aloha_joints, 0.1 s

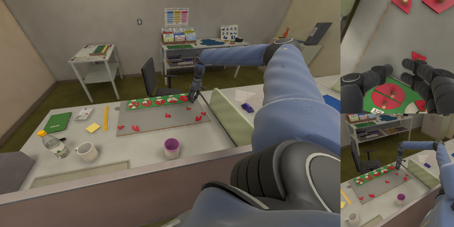R joints 107 66 -123 79 -71 12 5, 753 -708 77, 3 5 -100, -14 99 5, 15, tips 0 -20 177, 15 18 178, -15 18 178. Torso joints 643. Base. Head -34 42. Camera 126 -56 715, 62 -41 -67, -55 -83 0
[1.859, 1.148, -2.147, 1.377, -1.245, 0.212, 0.092, 0.10, 0.000, -0.020, 0.177, 0.015, 0.018, 0.178, -0.015, 0.018, 0.178, 0.643, 0.000, 0.000, 0.000, -0.586, 0.729]

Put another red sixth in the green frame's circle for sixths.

[1.873, 1.237, -2.123, 1.474, -1.285, 0.173, 0.173, 0.10, 0.000, -0.019, 0.177, 0.015, 0.018, 0.178, -0.015, 0.017, 0.178, 0.643, 0.000, 0.000, 0.000, -0.583, 0.727]
